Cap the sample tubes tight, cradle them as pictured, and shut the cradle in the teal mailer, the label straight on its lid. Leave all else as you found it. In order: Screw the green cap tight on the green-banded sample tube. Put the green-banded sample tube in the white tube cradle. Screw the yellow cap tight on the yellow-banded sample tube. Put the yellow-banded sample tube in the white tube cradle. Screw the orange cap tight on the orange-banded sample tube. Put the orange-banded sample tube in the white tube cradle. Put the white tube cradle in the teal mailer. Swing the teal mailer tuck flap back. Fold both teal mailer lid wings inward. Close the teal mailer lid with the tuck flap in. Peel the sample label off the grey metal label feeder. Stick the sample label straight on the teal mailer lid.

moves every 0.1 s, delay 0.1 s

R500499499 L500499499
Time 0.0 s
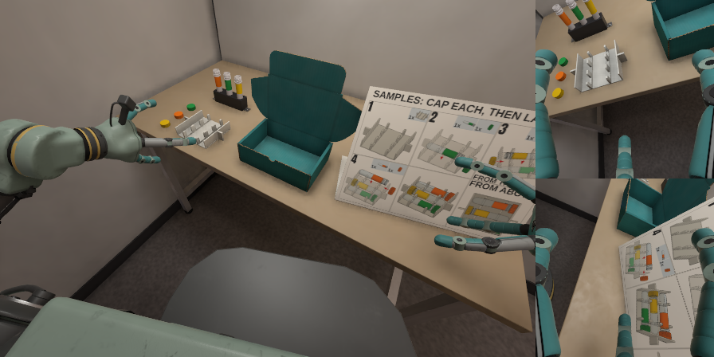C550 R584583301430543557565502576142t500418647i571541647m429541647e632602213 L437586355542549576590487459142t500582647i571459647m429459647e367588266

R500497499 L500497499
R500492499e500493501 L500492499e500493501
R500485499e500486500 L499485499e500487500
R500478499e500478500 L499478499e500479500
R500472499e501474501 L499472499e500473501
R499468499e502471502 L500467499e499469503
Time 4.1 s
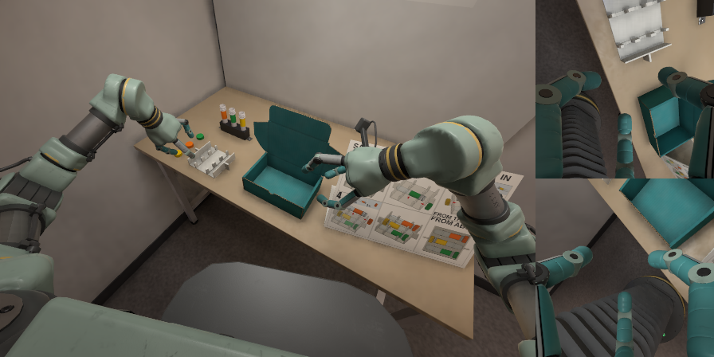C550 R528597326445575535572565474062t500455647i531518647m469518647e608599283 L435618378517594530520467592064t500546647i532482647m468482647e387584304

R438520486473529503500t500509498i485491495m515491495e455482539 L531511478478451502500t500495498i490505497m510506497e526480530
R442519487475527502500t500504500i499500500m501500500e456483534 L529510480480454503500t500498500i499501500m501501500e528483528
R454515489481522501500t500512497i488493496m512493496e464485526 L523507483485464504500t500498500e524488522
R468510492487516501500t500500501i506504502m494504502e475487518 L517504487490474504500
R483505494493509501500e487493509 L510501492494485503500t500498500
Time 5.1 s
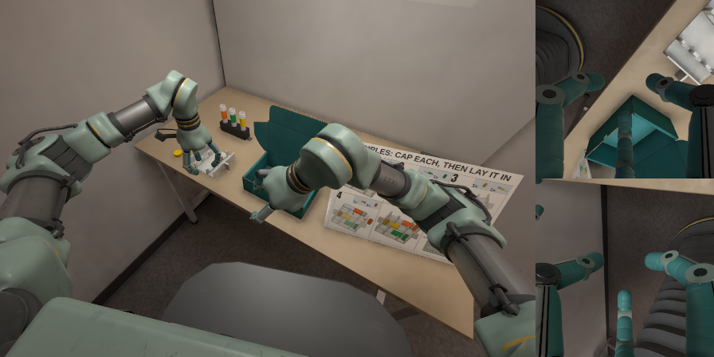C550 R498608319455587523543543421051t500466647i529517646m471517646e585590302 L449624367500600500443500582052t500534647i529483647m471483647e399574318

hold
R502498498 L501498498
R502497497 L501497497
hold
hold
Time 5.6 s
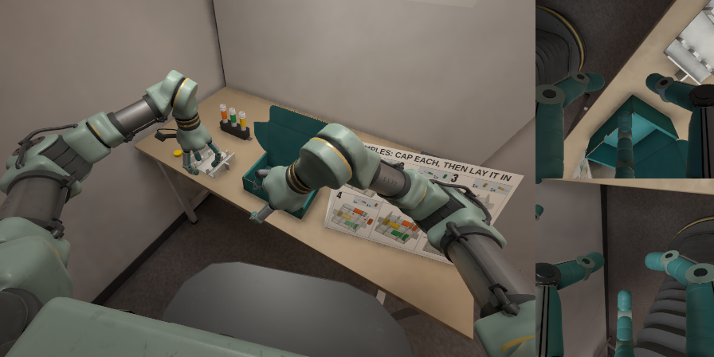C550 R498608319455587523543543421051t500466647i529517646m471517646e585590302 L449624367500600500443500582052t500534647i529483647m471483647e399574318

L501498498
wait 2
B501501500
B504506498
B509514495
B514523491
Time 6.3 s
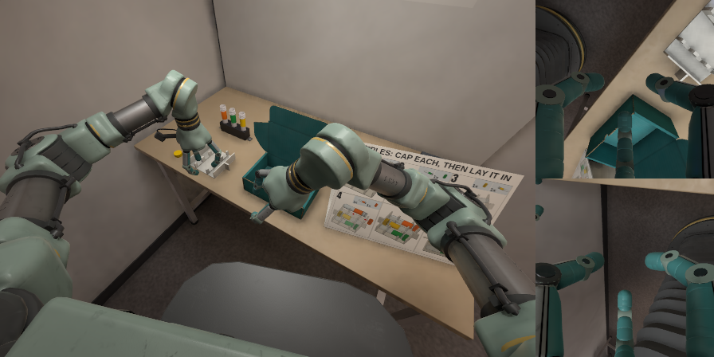C550 R498607319455587523543543421051t500466647i529517646m471517646e585590303 L449623367500600500443500582052t500534647i529483647m471483647e398574319

B520531488
B526539485
B530546483
B533552481
B536555480
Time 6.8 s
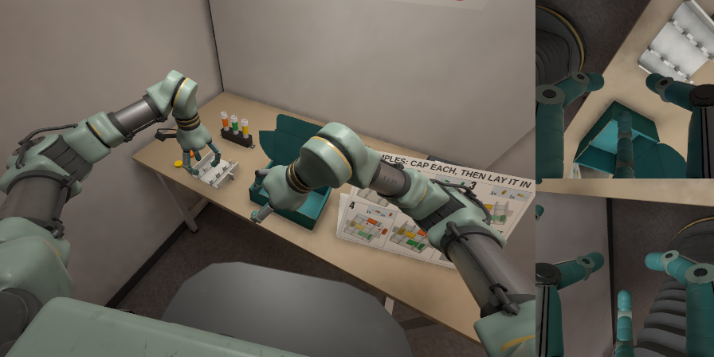C550 R498608320455587523543543421051t500466647i529517646m471517646e585590303 L449624368500600500443500582052t500534647i529483647m471483647e399574319

B539558479
B539559478
B539559477
B538557478
B536554480
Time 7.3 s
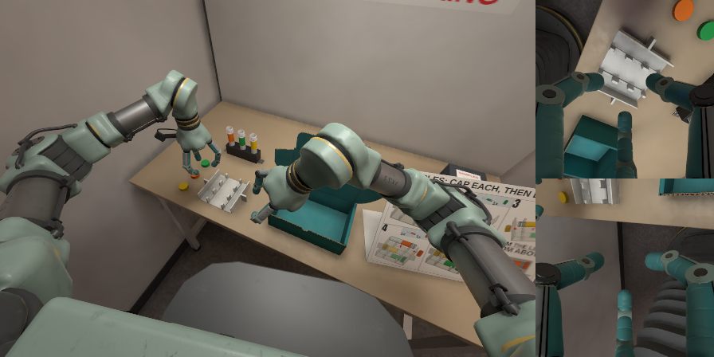C550 R498608319456587522543543421051t500466647i529517646m471517646e586590302 L449624367500600500443500582052t500534647i529483647m471483647e400574318

B532550482
B528544484
B524537486
B519529489
B514521492
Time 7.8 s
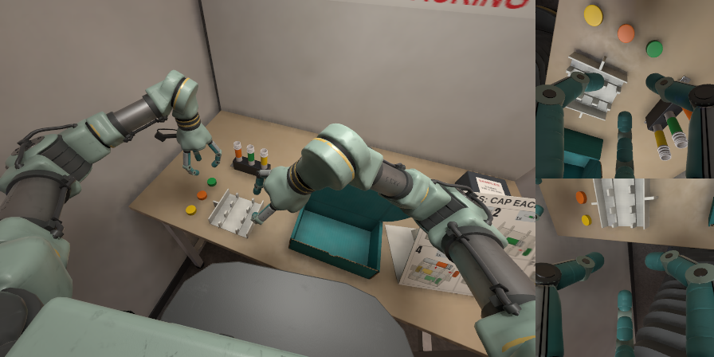C550 R499608318456587522543543421051t500466647i529517646m471517646e587590301 L450624366500600500443500582052t500534647i529483647m471483647e400574317

B508512496
hold
hold
hold
hold
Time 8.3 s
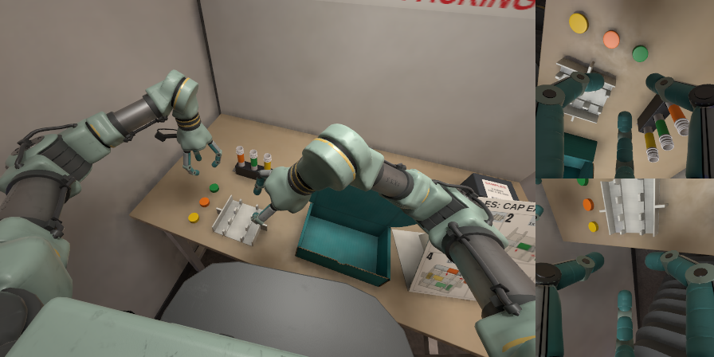C550 R499607318455587523543543421051t500466647i529517646m471517646e586590301 L450624366500600500443500582052t500534647i529483647m471483647e400574317

hold
R499500501503494498500e505494501 L499505502500501500500
R501499500507487497500e510486502 L500511503500503500500
R503499499514474493500 L500522505500507500500
R503499500520462490500 L500534508500511500500
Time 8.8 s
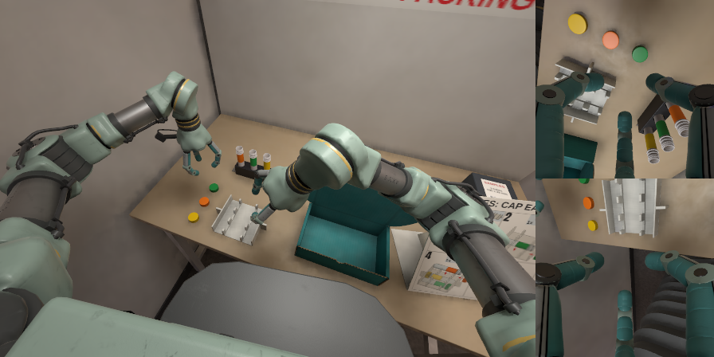C550 R498608319456587523551545427051t500466647i529517646m471517646e588586302 L449626368500600500444500583052t500534647i529483647m471483647e400576318

R502499501525451487500 L499545512500514500500
R502499502527446486500 L498553515500516500500
R502499502529443485500 L498552516501516500500
R502499502529442485500 L498547514501515500500
R502499502530442485500 L499535510501511500500
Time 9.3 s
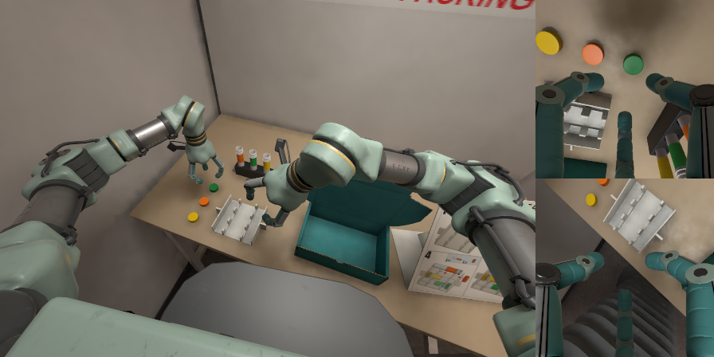C550 R499608320456587523588547490051t500466647i529517646m471517646e592576304 L448644373500600499461501592052t500534647i529483647m471483647e404583318

R502499501529442485500e507474502 L499523506501507500500
R503500501528444486500 L500511502501504500500
R503500501526449487500
R502499501520460490500
R501498501514472493500
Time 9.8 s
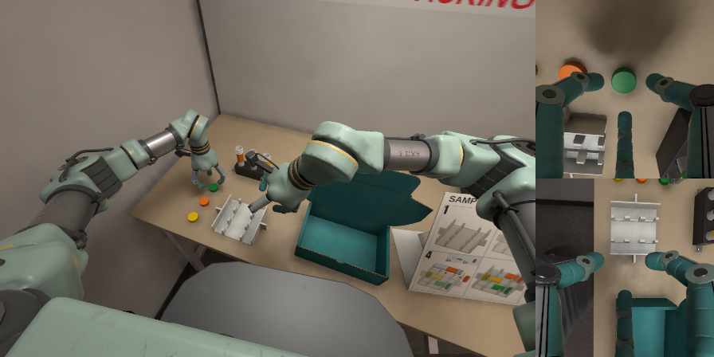C550 R499608321456587522566514574051t500466647i529517646m471517646e595564305 L448655376500600500472501596052t500534647i529483647m471483647e408588318

R501499500508485496500
R501499499 L501499499
R501499498501498500500
hold
hold
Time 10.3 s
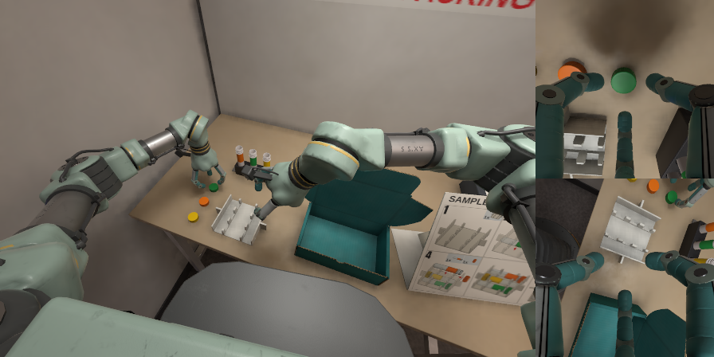C550 R499608322456587523545500589051t500466647i529517646m471517646e595560305 L448655376500600500472500596052t500534647i529483647m471483647e408588318

L501500499
L501504499
L501510499
L501516498
L501520498
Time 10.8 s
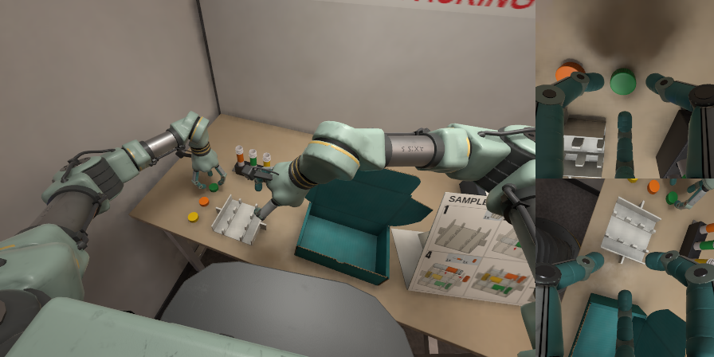C550 R499608322455587522545500589051t500466647i529517646m471517646e596560305 L448656376500600500472500596052t500534647i529483647m471483647e408589318

L501520498
L501516499
L501511498
hold
hold
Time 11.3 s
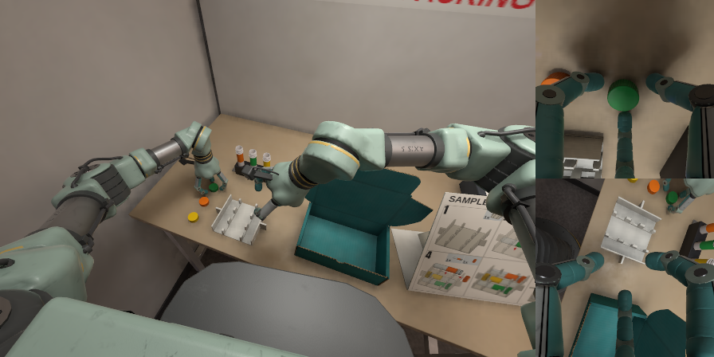C550 R499608322455587522545500589051t500466647i529517646m471517646e596560305 L448664376500600500472501596052t500534647i529483647m471483647e411593317

hold
L500501499i500499500
Lm499499500
hold
Lt500496500i496502500m504502500
Lt500495500
Lt500495500
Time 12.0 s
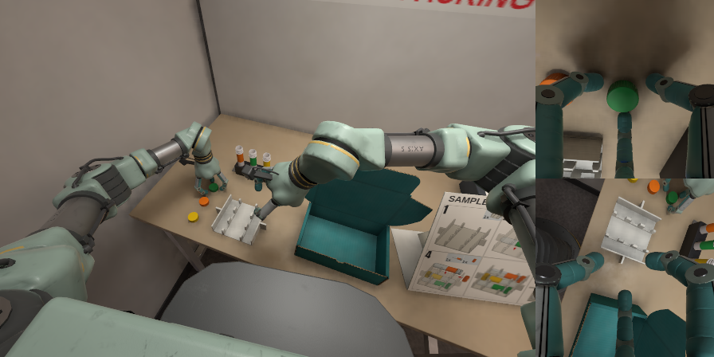C550 R499608322455587522545500589051t500466647i529517646m471517646e595560306 L448665377500600500472500596049t500532647i529483646m472484647e411593318

Lt500495500i496502500m504503500
Lt500495500i496502500m504503500
Lt500495500i496502500m504503500
Lt500495500i496502500m504502500
Lt500495500i496502500m504502500
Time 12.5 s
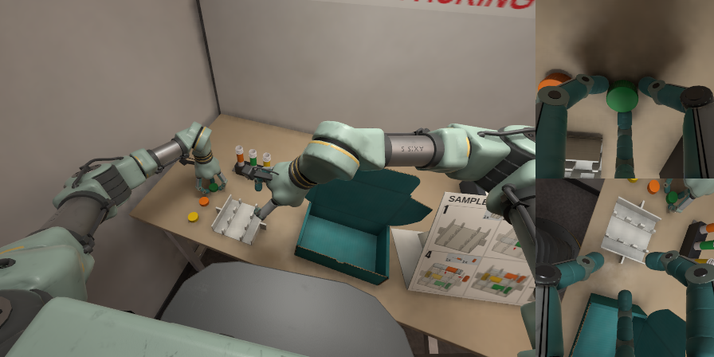C550 R499608322455587522545500589051t500466647i529517646m471517646e595560305 L448665377500600500472500596037t500525646i524486646m477487646e411593318

Lt500495500i496502500m504502500
Lt500498500i501500500m500499500
Lt500496498i494504498m506503498
Lt500491495i488507494m512507494
L500499497t500488494i483510492m517510492
L500492498
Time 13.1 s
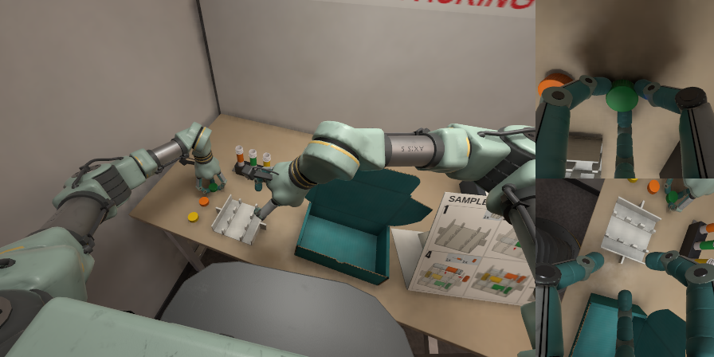C550 R499608322455587522545500589051t500466647i529517646m471517646e595560305 L448665377500600500472500596029t500520646i521488646m480488646e411593317

L501481498500499500500
L503466500500495500500m515508493
L506454501500488500500
L511448503500475500500
L517445506500462500500e509471516
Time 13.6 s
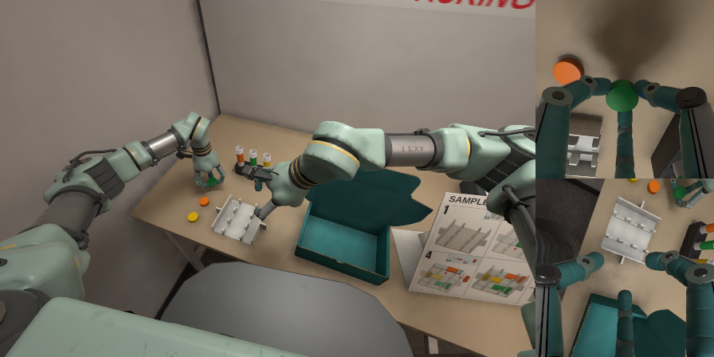C550 R499608322455587522545500589051t500466647i529517646m471517646e596560305 L449654377500600500464500593029t500520646i521488646m480489646e409588318

R501499499 L523443509500450500500e516468520
L527441511500442500500e521464522
L531448511500437500500e526468521
L533458511500436500500e530474519
L536474510499435500500e536483517
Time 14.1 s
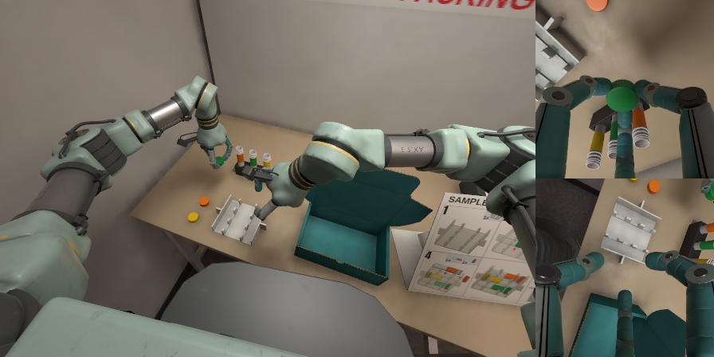C550 R499608322455587522545500589051t500466647i529517646m471517646e596560305 L460630382500600500405500532029t500520646i521488646m480489646e415574327

L538486510499435500500e541490516
L539494510500435500500e542493514
L540497510500436500500e543494512
L538498510501439500500
L536498510501443500500
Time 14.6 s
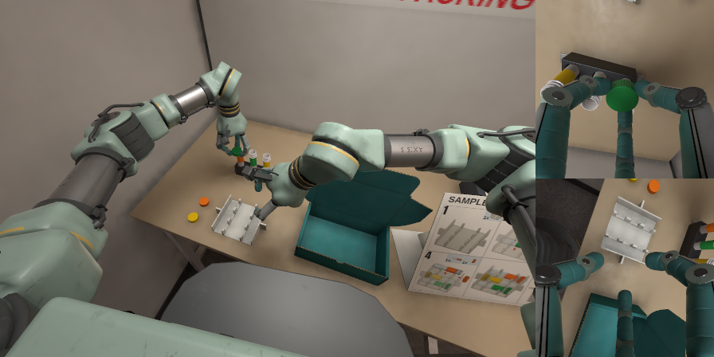C550 R499608322455587522545500589051t500466647i529517646m471517646e595560305 L475627386500600499414500450029t500520646i521488646m480489646e428570331

L529501511500455500500
L523505512500468500500
L515507513500483500500m516507493
L509507512
L504504508
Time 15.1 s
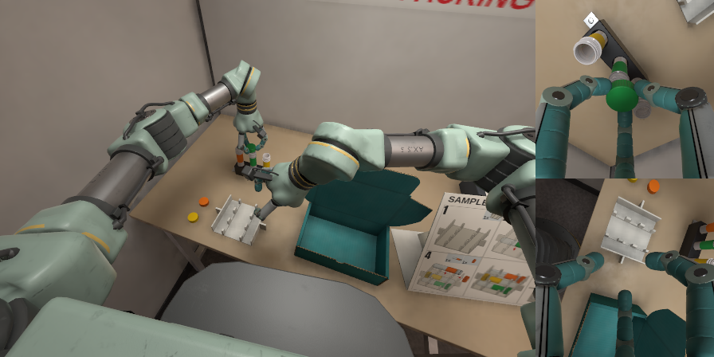C550 R499608322455587522545500589051t500466647i529517646m471517646e595560305 L485629392500600499452499412029t500520646i521488646m480489646e444570333

hold
hold
hold
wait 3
L499499497
hold
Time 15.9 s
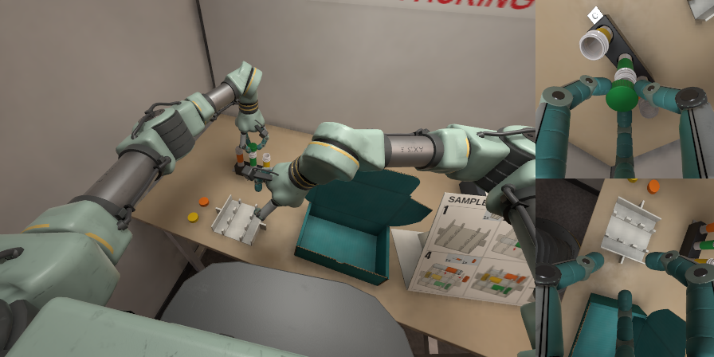C550 R499608322455587522545500589051t500466647i529517646m471517646e595560305 L486630394500600500452500412029t500520646i521488646m480488646e449570334

hold
hold
L500499496
L500500495
L500502494
L500502495
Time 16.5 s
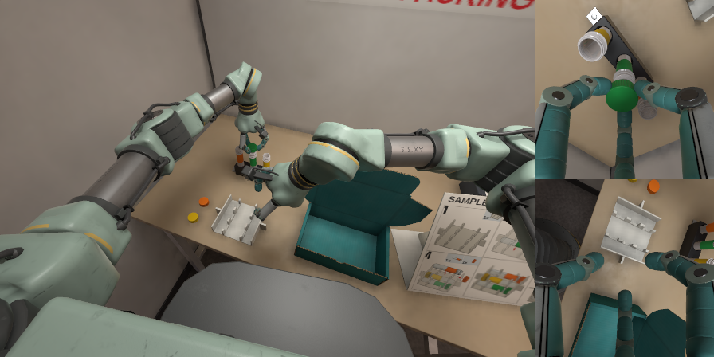C550 R499608322455587522545500589051t500466647i529517646m471517646e595560305 L486630393500600500452500412029t500520646i521488646m480488646e447571333

L500501496
Li483508493
L500498497
hold
hold
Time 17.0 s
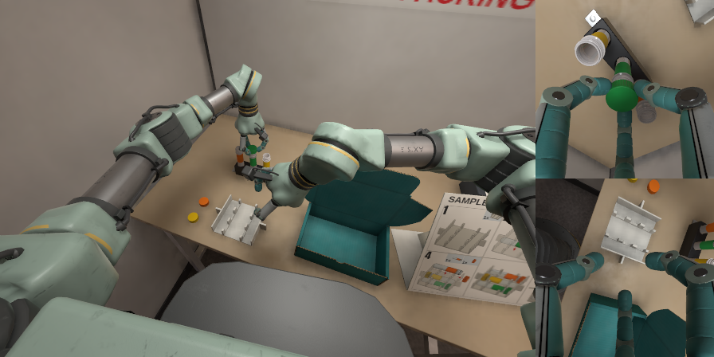C550 R499608322455587522545500589051t500466647i529517646m471517646e595560305 L486631393500600500452500412029t500520645i521487646m480488646e446572333

Lt500487495i480510490m519509491
L500499498t500482492i475514485m525513486
L501500498t500482491i474514484m525513485
L501501498i474515484
L501503498m526513485
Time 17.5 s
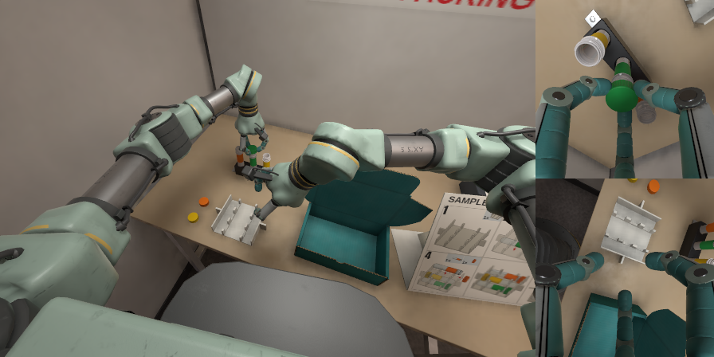C550 R499608322455587522545500589051t500466647i529517646m471517646e595560305 L486631393500600500452500412028t500519646i520487646m480489646e447572333

L500504498
L500504498
L499503498
hold
hold
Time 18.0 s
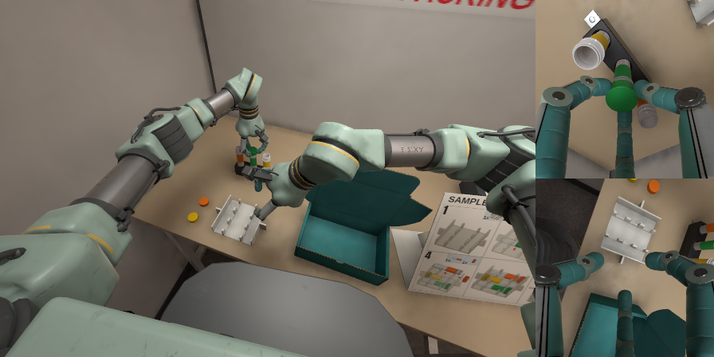C550 R499608322455587522545500589051t500466647i529517646m471517646e595560305 L486633393500600500452500412028t500519646i521488646m481489646e447573333

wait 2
L499500494503499500500t500481490i472515483m527513484
L497501490505501499500t500480490i472516483m528514483
L495501485508506498500
L494501484509516497500
L495501487508534499500
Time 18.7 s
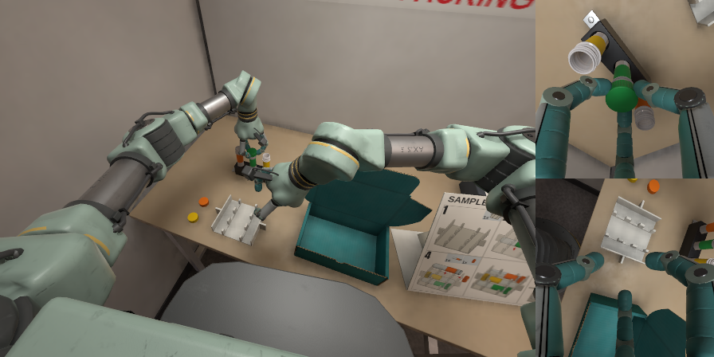C550 R499608322455587522545500589051t500466647i529517646m471517646e595560305 L485633391501600505450505413027t500519646i521487646m481489646e440575332

L497501491505551503500
L499501493503564507500
L499501494502570508500
L499501494502572508500t500484491i474521482m531514482
L499501494501572508500
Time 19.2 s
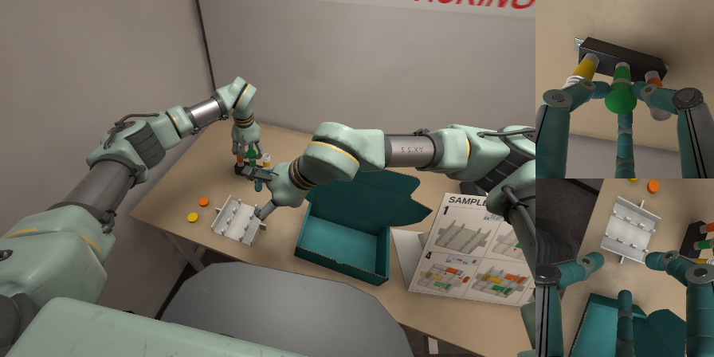C550 R499608321455587522545501589051t500466647i529517646m471517646e595560305 L485634388504599512406508467028t500517645i518484645m478489646e432575331

L499501494502572509500i477522483m533511482
L499501493502572509500
L499501493502572509500t500482490m534509481
L499501492501572509500
L498501492501572509500t500480489i479519484m535507481
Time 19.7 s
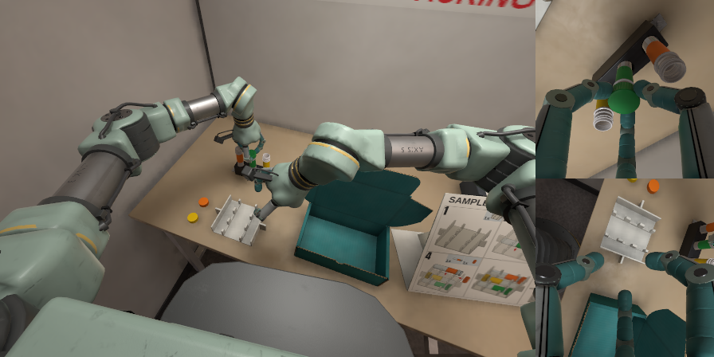C550 R499608321455587522545501589051t500466647i529517646m471517646e595560304 L485634389504599513425495566028t500520646i516487645m477491646e431569331

L498501492501573509500
L497501492501573509500
L497501492501572509500t500476488i476514484m529512483
L497501492501572509500i474512484m527512484
L497501493501572509500
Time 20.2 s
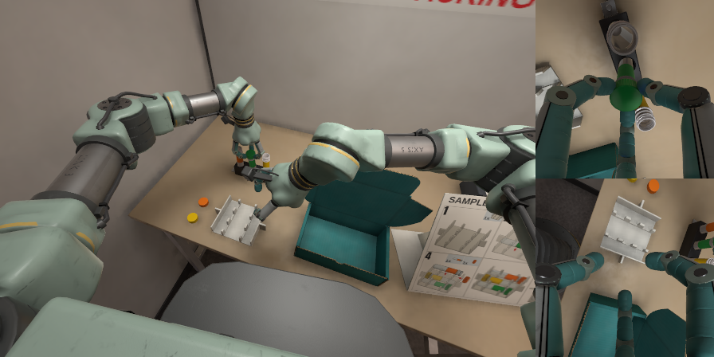C550 R499608321455587522545500589051t500466647i529517646m471517646e595560304 L485634388504599512521487597028t500523646i519492645m480493645e431563332

L497501493501572509500
L497501493501572509500m527509485
L497501492501572509500
L497501493501572509500
L497501493501572509500
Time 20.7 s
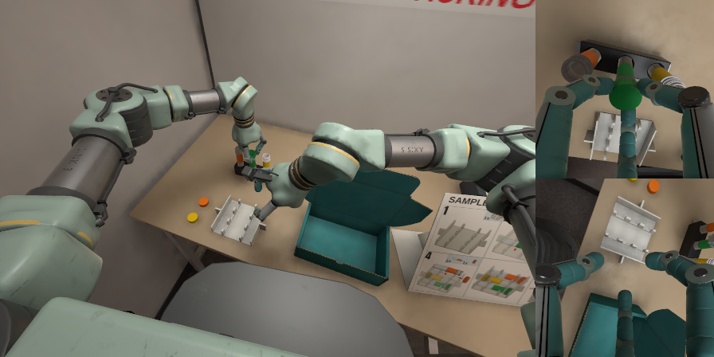C550 R499608321455587522545500589051t500466647i529517646m471517646e595560304 L485634389504599512596492528028t500523646i520491645m481493645e432559333

L497501493502572509500i471511483m523511486
L497501493502572509500
L497501494502571509500i469511483m521515486e504500500
L497501494501569508500
L498501495501563508500t501480490i469513482m521517485
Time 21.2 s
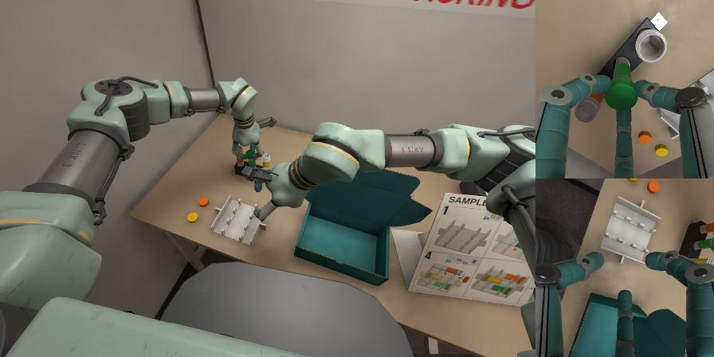C550 R499608321455587522545500589051t500466647i529517646m471517646e595560305 L485634388504599512572506431027t500519645i523489646m483489645e432556333

L499500498500546506500t501481490m523518484
L500500501500527504500
L500500502t501482490i471519481m526516482
hold
Lt501482490m529513482
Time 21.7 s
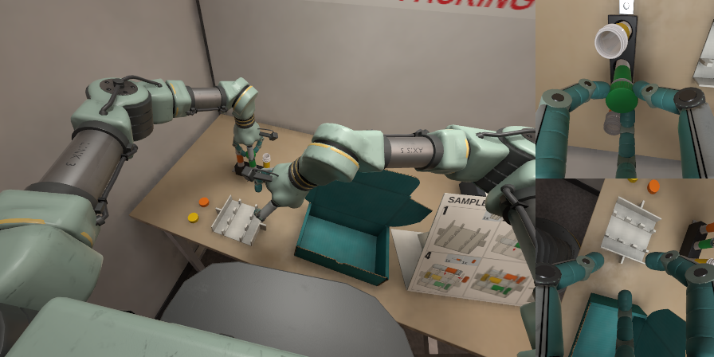C550 R499609321455587522545500589051t500466647i529517646m471517646e595560305 L485635389504599511518510402027t500518645i518485645m478492646e435556334

L499500498500501500500
Lt501481490i475520482m530512482
hold
L500500498t501486493i480515488m523510488
Lt500495498i492505497m508504497
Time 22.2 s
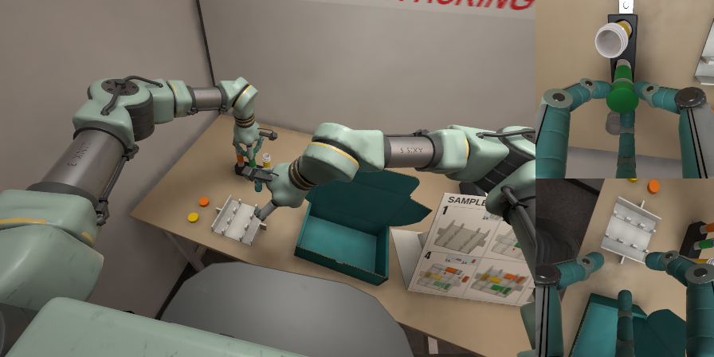C550 R499609322455587522545500589051t500466647i529517646m471517646e595560305 L485635390504599511517510402027t500519645i518486645m479491646e435556334

Lt500501500i500499500m499500500
Lt500502500i501498500m498500500
Lt500503500i502498500m498499500
Lt500504500i503498500m497499500
Lt500508500i507499500m496496500
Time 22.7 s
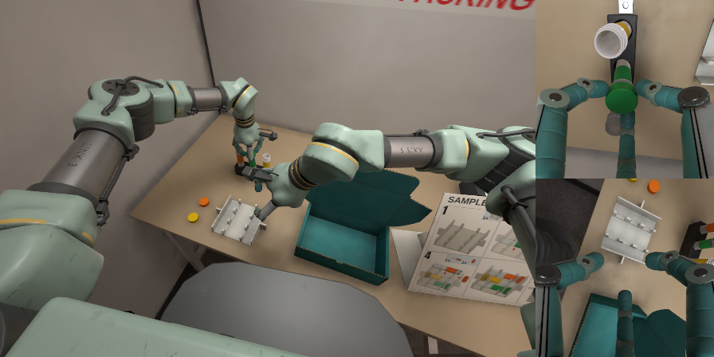C550 R499609322455587522545500589051t500466647i529517646m471517646e595560305 L485635390504599511517510402034t500522645i521483645m475490646e435556334

Lt500507501i507500501m498496500
Lt500505501i504501501m499496500
Li501502501
L500498499500498500500
L500498499499488499500t500501500
L500498499499475497500
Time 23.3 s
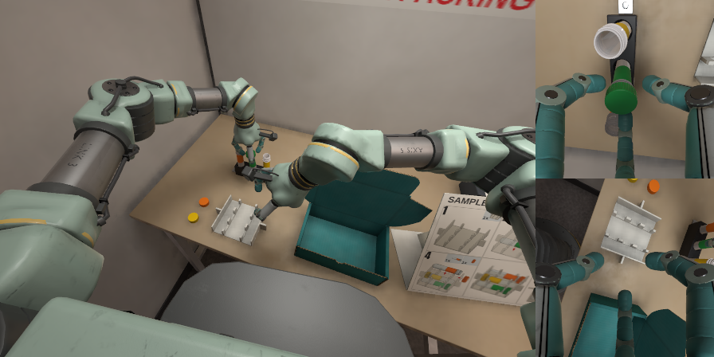C550 R499609322455587522545500589051t500466647i529517646m471517646e595560305 L485635390504599511517510402045t500530646i527484647m473485646e435556334

L500498498498456495500
L500498498498441494500
L500498498497432493500
L500498498497429493500
L500499498497428492500
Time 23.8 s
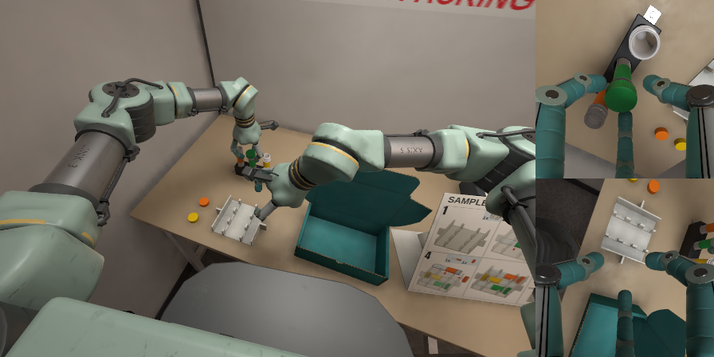C550 R499609322455587522545500589051t500466647i529517646m471517646e595560305 L485635390504599511573504431046t500531646i527485647m473485646e435557334

L500499498498428492500
L500498498498428492500
L500498499497428492500
L500498498497427492500
L500499498497427492500
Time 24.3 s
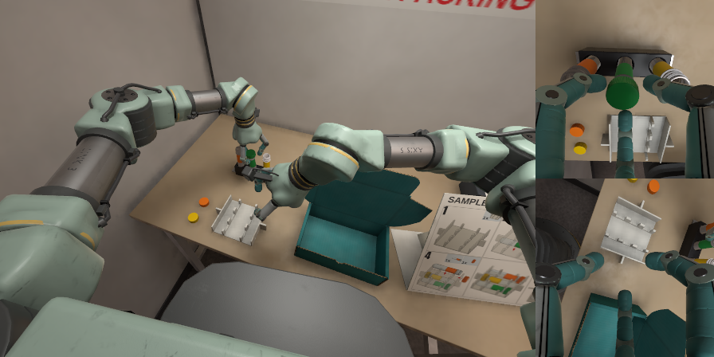C550 R499609322455587522545500589051t500466647i529517646m471517646e595560305 L485635390504599511595492530046t500531646i527485647m473485646e434560334

L500498498497428493500
L500498499497428493500
L500498499497428492500
L501498498497428492500e502515498
L500498498497428492500
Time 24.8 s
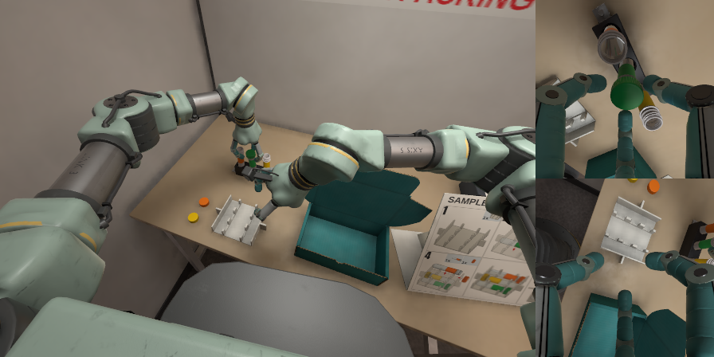C550 R499609322455587522545500589051t500466647i529517646m471517646e595560305 L485635390504599511518489598046t500531646i527485647m473485646e434564333

L500499498497428492500
L500498499497427493500
L500498498497427493500
L501498498497428492500
L501498498497428492500
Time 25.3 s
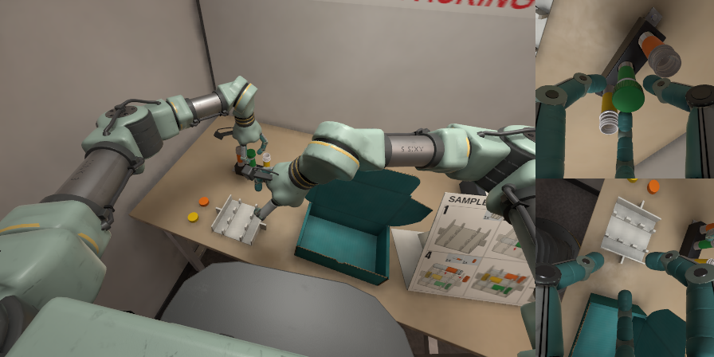C550 R499608322455587522545500589051t500466647i529517646m471517646e595560305 L485634390504599511422497563046t500531646i527485647m473485646e434568333

L500499498497428492500
L500498499497430493500
L500499498498439494500
L500498499499453495500
L500499498499471497500
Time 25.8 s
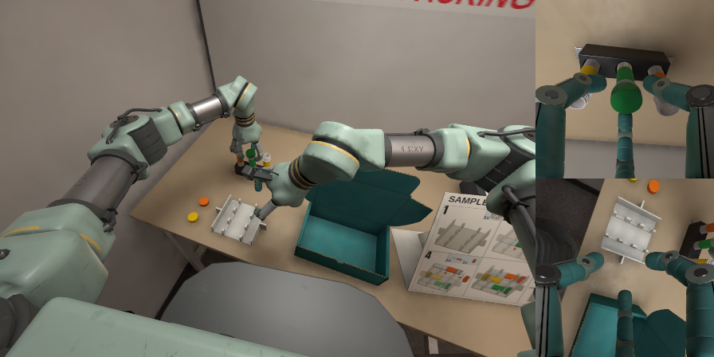C550 R499608322455587522545500589051t500466647i529517646m471517646e595560305 L485634390504599510406508466046t500531646i527485647m473485646e434573332

hold
L500498499
hold
hold
hold
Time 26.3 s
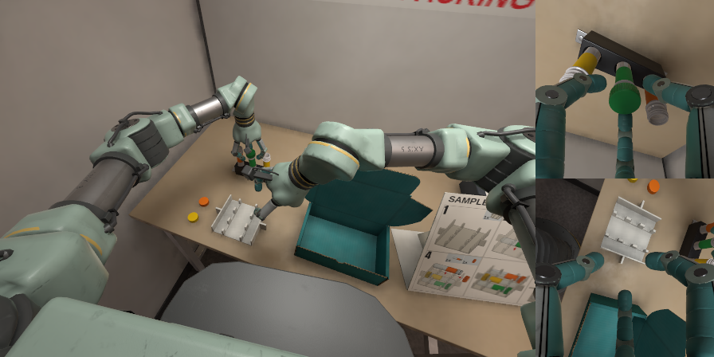C550 R499608322455587522545500589051t500466647i529517646m471517646e595560305 L485634390504599510418509443046t500531646i527485647m473485646e434574332

hold
hold
L501498499
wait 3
Lt500496500i496502500m503501500
Lm504502500
Lt500495500i496503500
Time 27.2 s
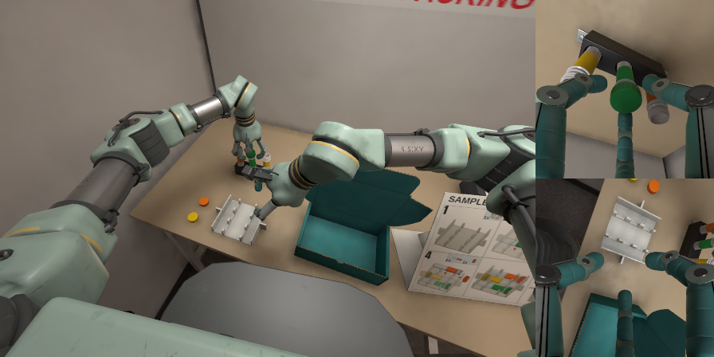C550 R499608322455587522545500589051t500466647i529517646m471517646e595560305 L485634390504599511418509443042t500529646i525486647m474485646e434574332

Lt500496500i496503500m504502500
Lt500496500i496502500m504502500
Lt500498500i496502499m504502499
Lt500489496i485508493m515509493
Lt500485493i481511489m520512489
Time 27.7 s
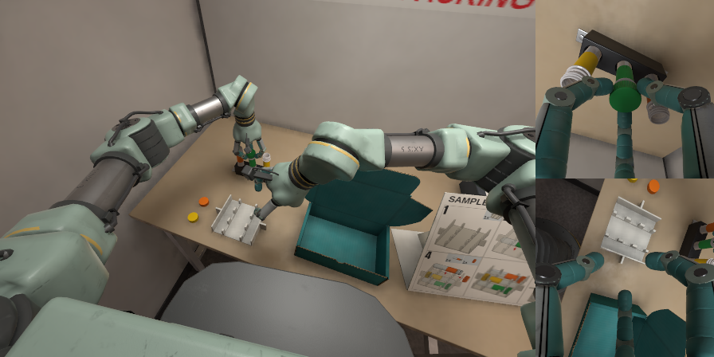C550 R499608322455587522545500589051t500466647i529517646m471517646e595560305 L485634390504599511418509443032t500523646i519489646m478487647e434574332

L500498497t500484492i480511488m522513488
L498498494500502500500
L497499491501508501500t500486493i482510489
L497499491501525503500t500485492i480511488m522514487
L498499492502543505500t500483491i477514485m526516484
